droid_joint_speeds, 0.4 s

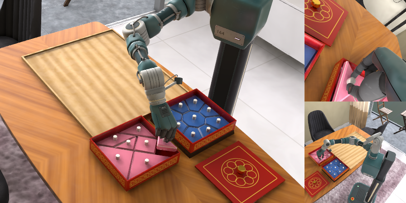R joints 73 22 -71 73 81 -61 -19, 640 42 839, 1 -1 -100, 45 89 0, 4, tips 16 33 124, 16 59 125, 7 45 63, -10 43 56, -22 42 51. Torso joints 590. Base. Camera 1622 486 1909, -68 -35 -65, -53 84 9

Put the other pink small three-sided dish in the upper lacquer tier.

[-0.12, -0.02, -0.01, -0.07, -0.04, 0.10, -0.09, 1.00, 0.000, 0.000, 0.000, 0.000, 0.000, 0.000, 0.000, 0.000, 0.000, 0.000, 0.000, 0.000, 0.000, 0.000, 0.000, 0.000, 0.000, 0.000, 0.000]
